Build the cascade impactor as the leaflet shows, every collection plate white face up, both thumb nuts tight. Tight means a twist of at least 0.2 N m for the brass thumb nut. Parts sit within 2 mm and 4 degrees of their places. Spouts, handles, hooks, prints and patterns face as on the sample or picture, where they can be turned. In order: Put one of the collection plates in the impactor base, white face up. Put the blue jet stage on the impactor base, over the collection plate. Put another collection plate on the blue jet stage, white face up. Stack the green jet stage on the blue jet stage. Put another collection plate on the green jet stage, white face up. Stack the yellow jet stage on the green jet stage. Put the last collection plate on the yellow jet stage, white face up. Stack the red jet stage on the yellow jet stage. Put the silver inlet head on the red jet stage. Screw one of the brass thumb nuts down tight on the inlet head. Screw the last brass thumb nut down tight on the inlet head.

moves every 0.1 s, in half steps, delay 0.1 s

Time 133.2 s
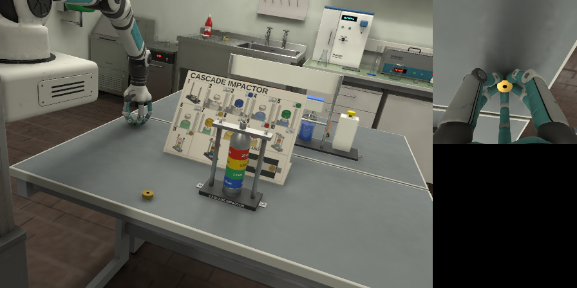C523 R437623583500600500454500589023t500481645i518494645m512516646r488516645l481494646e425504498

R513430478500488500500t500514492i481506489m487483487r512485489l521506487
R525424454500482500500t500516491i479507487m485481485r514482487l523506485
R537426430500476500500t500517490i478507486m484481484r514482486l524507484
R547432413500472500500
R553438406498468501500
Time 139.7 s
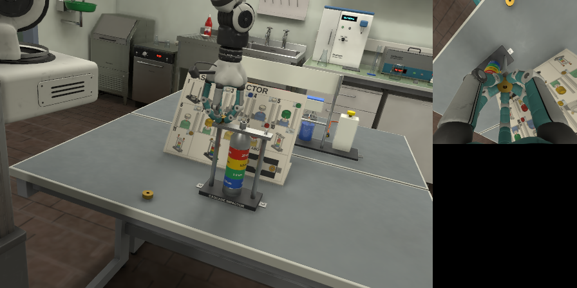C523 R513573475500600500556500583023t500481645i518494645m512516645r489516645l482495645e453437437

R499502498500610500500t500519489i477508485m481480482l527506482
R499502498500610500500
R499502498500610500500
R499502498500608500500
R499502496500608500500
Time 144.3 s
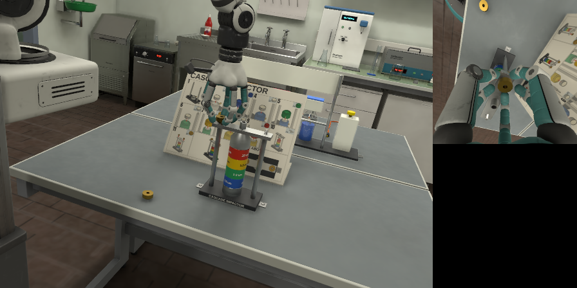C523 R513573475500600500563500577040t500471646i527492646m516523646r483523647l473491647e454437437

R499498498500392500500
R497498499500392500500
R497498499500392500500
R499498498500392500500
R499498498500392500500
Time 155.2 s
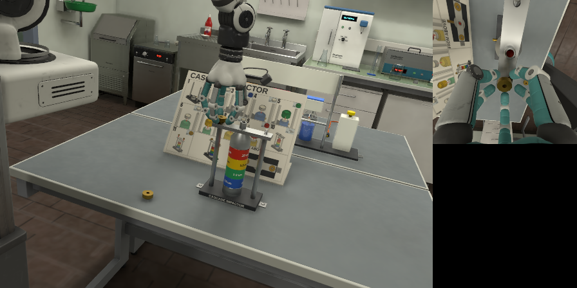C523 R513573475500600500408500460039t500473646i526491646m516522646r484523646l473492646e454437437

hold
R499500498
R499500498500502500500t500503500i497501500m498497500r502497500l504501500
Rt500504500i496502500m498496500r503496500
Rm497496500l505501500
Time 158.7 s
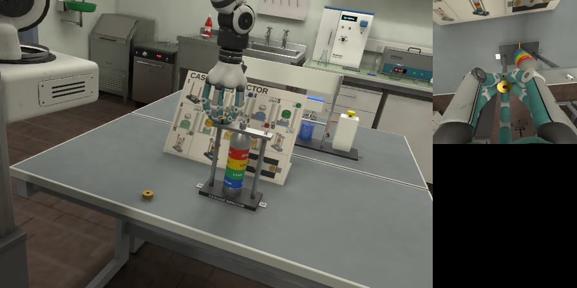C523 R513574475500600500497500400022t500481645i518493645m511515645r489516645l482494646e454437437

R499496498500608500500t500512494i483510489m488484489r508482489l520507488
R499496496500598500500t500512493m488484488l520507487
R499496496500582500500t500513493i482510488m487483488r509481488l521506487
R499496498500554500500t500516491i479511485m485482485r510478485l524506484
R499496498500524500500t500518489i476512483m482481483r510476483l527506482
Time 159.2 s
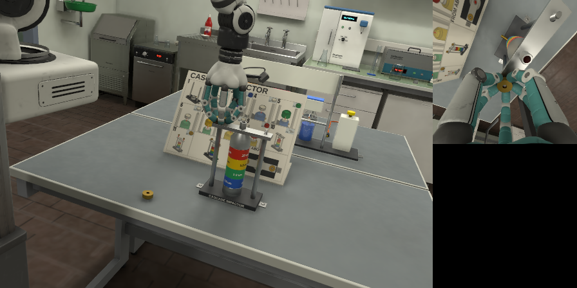C523 R513574475500600500427500432023t500480645i519493645m514514645r491517645l481496645e454437437

Rt500519488i475514481m480480481r510473481l529505480
Rm479480481r509473482l528504481
Rt500517490i476511484m482481484r511477484l526504484
Rt500508496i489506494m491491494r504489494l513502494
R499496496500504500500t500499500i500500501m500499500r500500501l500501500
Ri501500500m500501500r499500500l499500500
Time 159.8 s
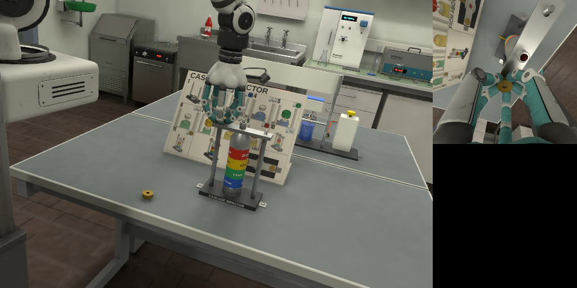C523 R513574475500600500425500433024t500479645i519492646m514514646r492518645l481496646e454437437

R499496498500500500500m500501500r499500500
R499498498500496500500t500500499i501501499m500501499r499500499l500499499
R499498498500490500500t500499499i501500499m501501499r499501499l499499499
R499498498500474500500t500496499i504499499m502503499r497503499l497498499
R499498498500454500500t500496500i503499500m502503500
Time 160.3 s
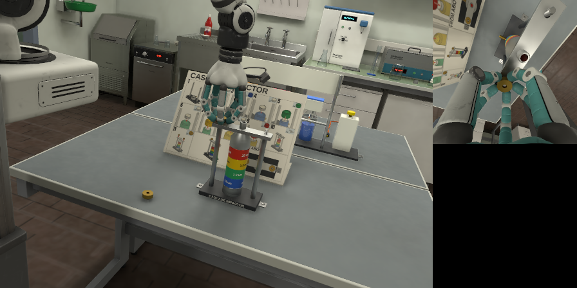C523 R513574475500600500432500427029t500477645i521492645m516516645r490520645l478495646e454437437

R499498498500430500500t500498500r498502500
R499498498500410500500t500499501i502500501m501504501r497502501l497498501
R499498498500408500500t500499501i503500501m500504501r496501501
R499498498502416499500t500498501m500504501r496501501l498498501
R499498498503442501500t500498501r497501501
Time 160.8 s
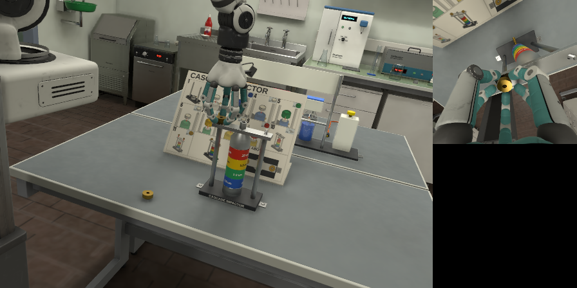C523 R513574475500600500499500400037t500473646i525491646m517521646r485522646l474493646e454437437

R499498496500476500500
hold
R497500499500500500500m500501500
hold
hold
Rt500503500i498501500m498498500r502497500l503500500
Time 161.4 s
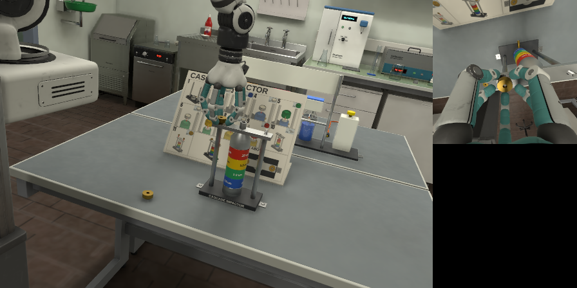C523 R513574475500600500510500401040t500472646i526491646m517522646r484523646l474492646e454437437

R499498498500502500500t500505500i496502500m497497500r502496500l504501500
hold
R499498498500502500500t500505500i496501500m497497500r502496500l504501500
Rt500505500i496501500m498497500r503496500l504501500
Ri496501500m498497500l504501500
R499498498500518500500t500501499i499500499m500499499r501499499l501500499
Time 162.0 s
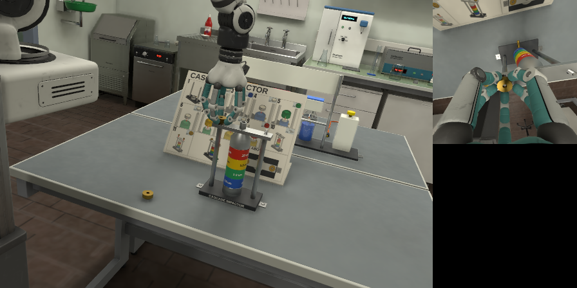C523 R513574475500600500509500400028t500478647i521493646m513518646r487517647l479493646e454437437

R499498498500546500500t500509495i489504494m493490494r507491494l511504494
R499498498500572500500t500516490i480507487m487483487r512483487l520506487
R499498498500594500500t500518489i477509485m486481486r513480485l523506485
R499496498500596500500t500519488i475512482m483481484r512477483l526504483
R500496496500586500500t500520488i475516481m479481482r510474482l527501483
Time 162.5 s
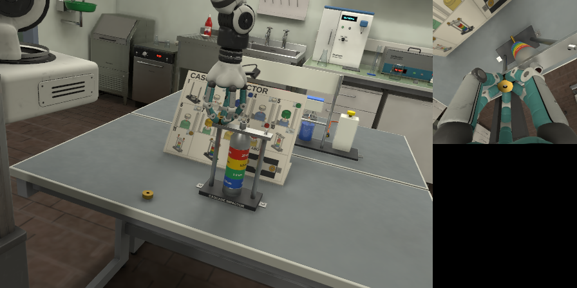C523 R512574475499600500453500412023t500480645i517489645m515513645r494518644l482498644e454437437

R500496496500562500500t500521487i476519480m476483481r507471481l528497482
R499494496499530498500i479521482m475486483r505470481l530493482
Ri481523482m474489483r504469481l531489482
R497494499500502500500i482524483m474489484r504469482l531488482
Ri482525483m473490484r503469482l531486482
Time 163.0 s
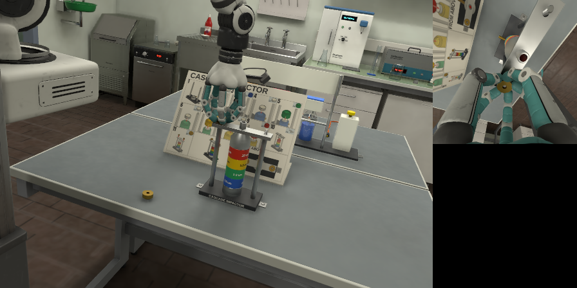C523 R513574475500600500425500433022t500481645i514487644m516509644r495518644l481501644e454437437

hold
Ri482526483m472491484r503469481l532485481
hold
Rt501520488i482525482m472491484r504470481
R497496499t501520488i480521482m473491484l532491480
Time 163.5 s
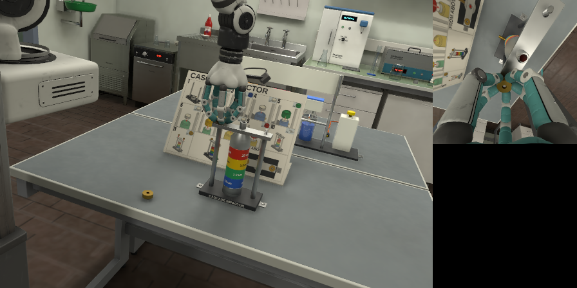C523 R513574475500600500426500433021t500481645i517494645m513512644r489516645l480494645e454437437

Ri480518483r509472481
hold
Ri479515483r511474481l532493480
Rt500511495i488507493m487493493r507486492l518499491
Rt500501500i500497501m501500500r500500501l500501500
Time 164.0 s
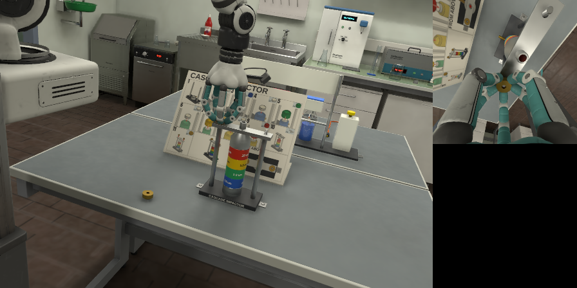C523 R513574474500600500426500433022t500480646i518502643m511514644r486514645l480493645e454437437

R498496501500502500500t500500499i501496501r500501500
Rt500500499i501496501m500501500r499500500l500499500
Rt500500499r499500499l500499500
Rt500500499i500496499m499501499r499500499l500498499
Rt500496499i504495499m502505499r496504499l496497499
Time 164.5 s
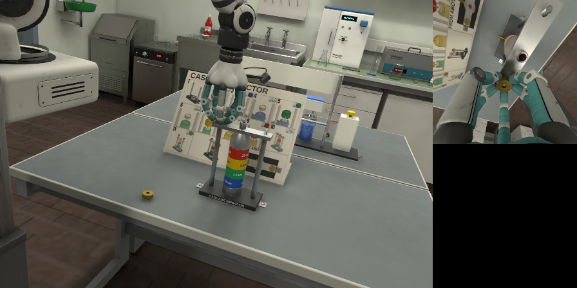C523 R513574475500600500425499433027t500478646i521498645m514514645r486516645l478494646e454437437

Rt500493500i507493500m503509500r496507500l493497500
Ri508492501m503510501r497506501l494498501
R499492498i505496502m502506502l497499501
R499478496t500496501i505498502m503505502r498505502l496499501
R493464494500494500500t500493501i507499501m504506501r496507501l493498500
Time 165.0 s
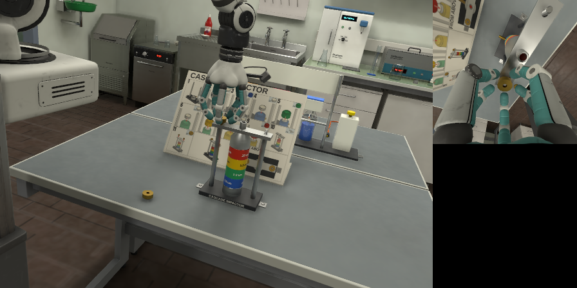C523 R513572475500600500425500433043t500470646i528490646m517524646r482523646l472491646e453436437

R480454487500478500500t500490500i509498500m506508500r495509500l490497500
R464460475500460500500t500491500i509498500m505507500r495508500l491497500
R447480463500440500500i506498500m504505500
R437500456500426500500
R436516458500420500500
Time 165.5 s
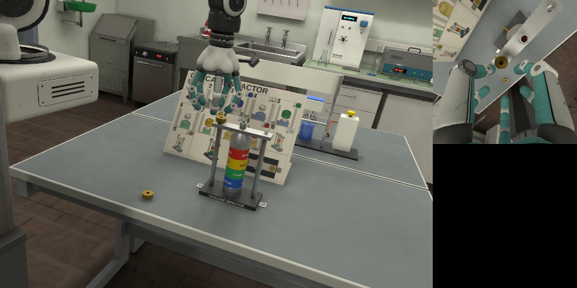C523 R502565468500600500460500408064t500460646i538488647m524532646r476532647l462487646e442429430

R443528464500418500500
R450536470501418502500
R456540475501418502500
R459544477500420500500
R462546480500420500500
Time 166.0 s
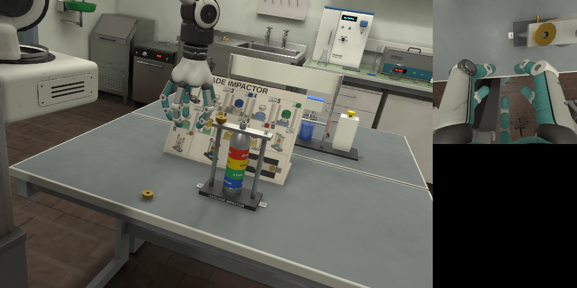C523 R489575460500600500534500406065t500459646i539487647m524533646r476533647l461487647e441429429

R466548483500418500500
R468552485500418500500
R469554486500418500500
R471554488500420500500
R472556489500420500500
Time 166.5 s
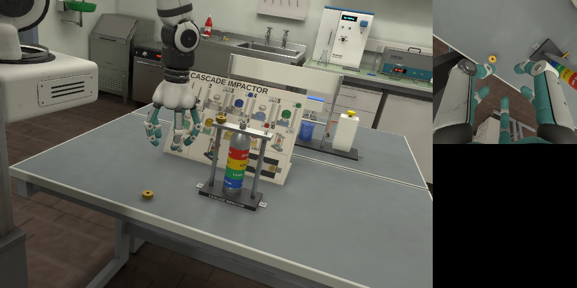C523 R480589457500600500589500454065t500459646i539487647m524533646r476533647l461487647e448433435

R473560491500418500500
R471566492500418500500
R470568490501422502500
R471568492501428502500
R476562492502438499500
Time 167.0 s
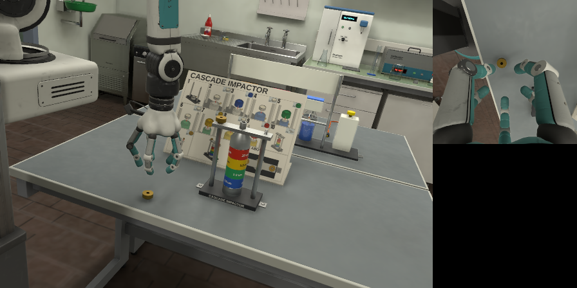C523 R473607455499600500597501525065t500459646i539487647m524533646r476533647l461487647e460444445

R481546495502456499500
R488528496500476500500
hold
R499502498500498500500
hold
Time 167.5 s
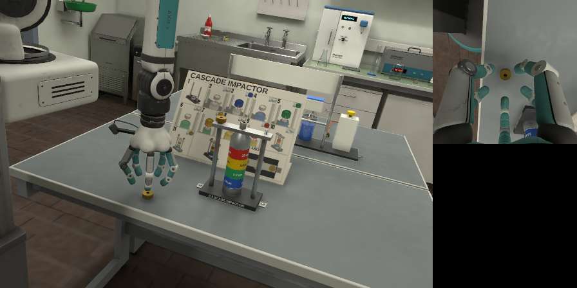C523 R470615454500600500589501546065t500459646i539487647m524533646r476533647l461487647e464450450

hold
R499498498
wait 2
R501516497t500503500i497501500m498498500r502497500l503501500
R502532499t500507500i494502500m496495500r504494500l506502500
R502542499t500510500i490503500m494492500r506492500l510503500
R499542498t500511500i489504500m493491500r507491500l511504500
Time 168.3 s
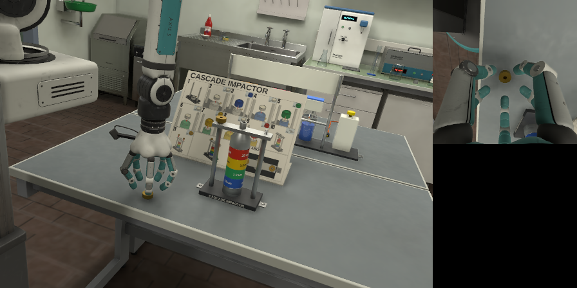C523 R471620455499600500589501546054t500465646i534489647m521529646r479528647l466489647e468456452

R499532498t500511500i489504500m493490500r507490500l511504500
R499520498t500511500i489504500m493490500r507490500l511504500
Rt500503499i495502498m497496498r503496498l505502498
Rt500513494i481506490m489484490r512484490l519506490
R499498498t500502500i498500500m499499500r501498500l502500500
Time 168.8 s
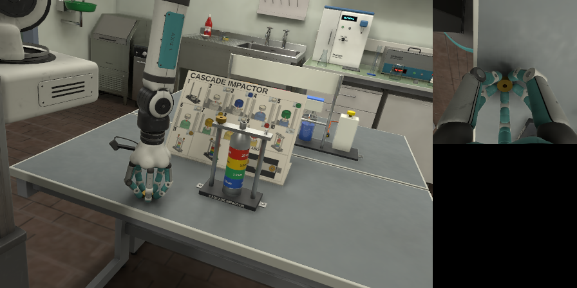C523 R471626455500600500589500546026t500478645i520494645m512517644r488516645l480494645e471461455

Rt500499501i502499501m502502501r499502501l498499501
Rt500510495i485505492m492489493r509488492l514504492
Rt500522486i469510478m482475479r519475478l530509478
Rt500526482i465512471m479471473r521470471l535511472
Ri466512472m481473475r520472473l533510474
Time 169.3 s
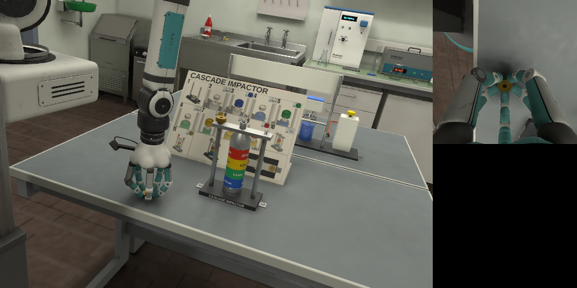C523 R471626455500600500589500546021t500480645i518493645m511515644r489515644l482495644e471461455

hold
Rt500525482i466513471m481472474l534509473
R499496498t500526482i465513470r521471471l535509472
R499484498
R501468497502498499500m481471473
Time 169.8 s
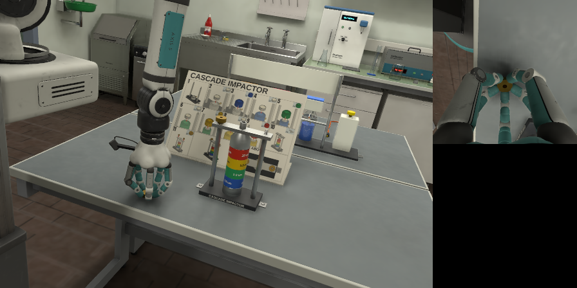C523 R471624454500600500589501546021t500481644i518493644m510515644r490515644l482495644e470460454

R509444496502482499500
R519424493500464500500
R534414489500446500500
R548414485500432500500t500526481i465514469r521470470l535508471
R558420484500426500500
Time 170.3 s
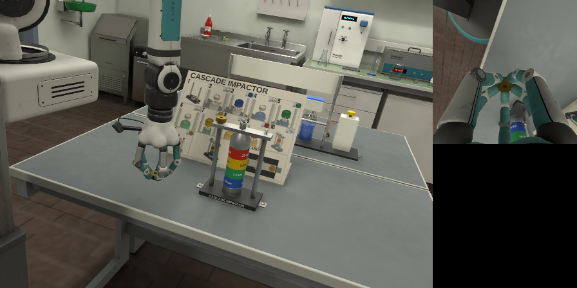C523 R478605452500600500566500575021t500481644i518494644m511515644r490515644l482495644e460443441

R560430483500424500500
R557436486498424501500
R555440487498424501500
R556442489500424500500
R556444489500424500500
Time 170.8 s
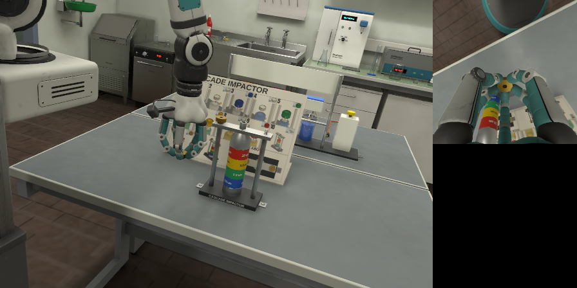C523 R493588449500600500502500600021t500481644i518494644m510516644r489515644l482495644e453434430

R555446491499424498500
R555446493499424498500
R557448497500424500500
R559450498500424500500
R563452503500424500500m482470473r521470470l536507471
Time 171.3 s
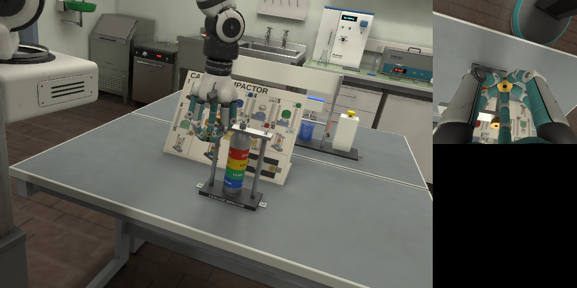C523 R509574448500600500437500577021t500481644i518494644m510516644r489515644l482495644e450432425

R566454509500424500500
R569460516500424500500
R572464525500424500500
R577472536500426500500
R578480545501430497500
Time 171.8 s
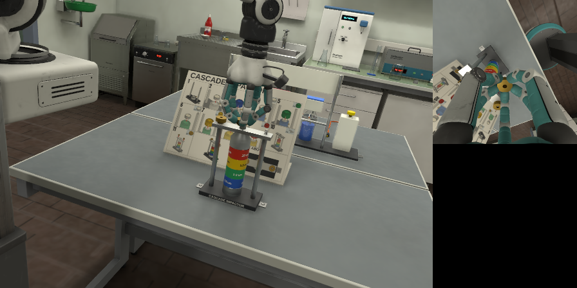C523 R528564453499600500402499518021t500481644i518494644m510515644r489514644l482495644e456435427

R570488548501440497500
R555494543500452500500
R538496532500468500500i464514468m483470474
R523498519501482497500
R509496507501492497500
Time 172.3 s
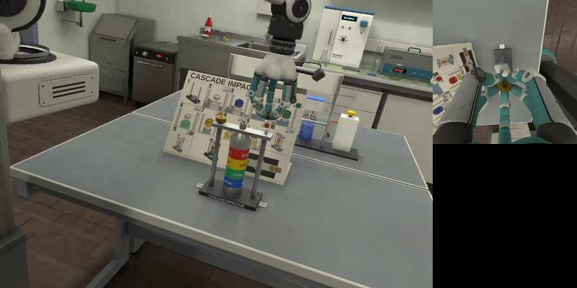C523 R542563464500600500402500479021t500481644i518494644m511515644r489514644l482495644e464442432

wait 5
R497498499
hold
hold
R498510501
R497524503
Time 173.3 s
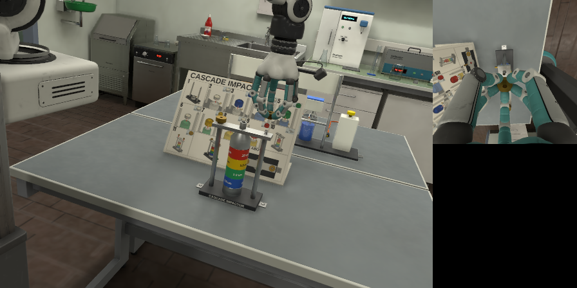C523 R542563464500600500402500478021t500481644i518494644m511515644r489514644l482495644e465443432

R497534503
R498536501
R497530499
R499520498i464515467m484470475
R497514499
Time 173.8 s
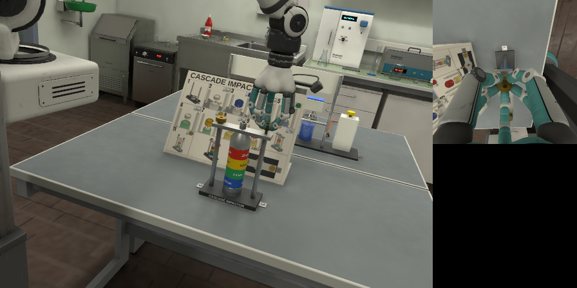C523 R542572465500600500402500478021t500481644i518494644m511515644r489514644l482495644e468446434

R497510499
hold
hold
R497504499500530500500
R497504499500562500500
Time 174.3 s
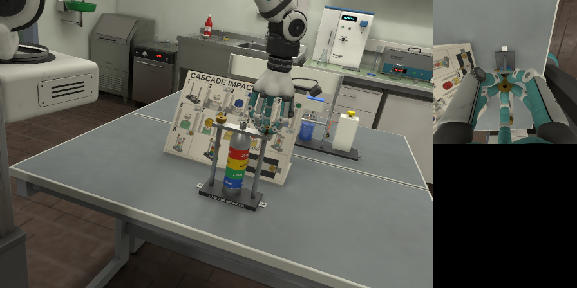C523 R542573464500600500402500481021t500481644i519494644m511515644r489515644l482495644e469447434

R497502499501586502500
R497502499501600502500
R497504499500606500500
R497502499500608500500
R497502499500608500500
